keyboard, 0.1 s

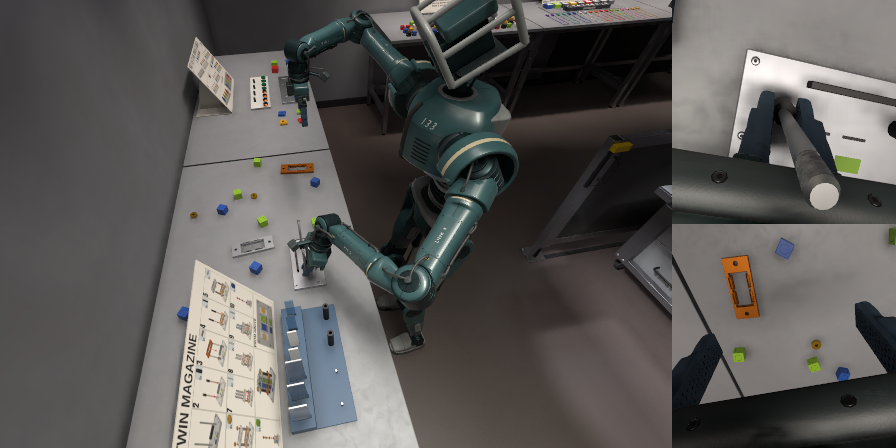R -125 592 1060, 0 100 0, 18 0 -98, 110. L -108 867 591, -37 93 -7, -18 0 98, 17. Base. Camera 919, -1 74 67, 100 1 0

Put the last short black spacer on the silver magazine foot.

L> f1 x6
